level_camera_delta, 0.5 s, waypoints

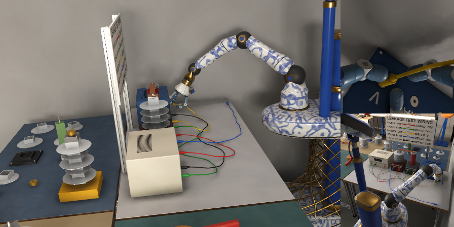R -48 742 2182, -56 83 -1, 16 10 -98, 28, tips 0 -22 133, 19 11 132, -20 10 133. Base. Camera 787, -3 34 94, 100 9 0

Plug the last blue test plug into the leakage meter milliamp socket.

R533450501500500500501t500500500i500500500m500501500 B500500500
